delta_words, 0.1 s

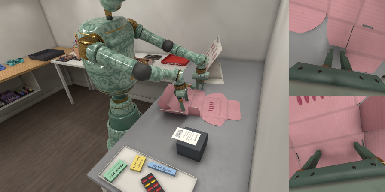R 184 654 907, 20 98 -8, -38 0 -92, 106. L 329 650 1096, -1 100 0, -93 -1 38, 23. Base. Camera 671, -7 52 85, 99 13 0

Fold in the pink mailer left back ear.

R left 1 down 8 near 1 tipnear 1 open 3 L down 12 tipaway 0 B500500500
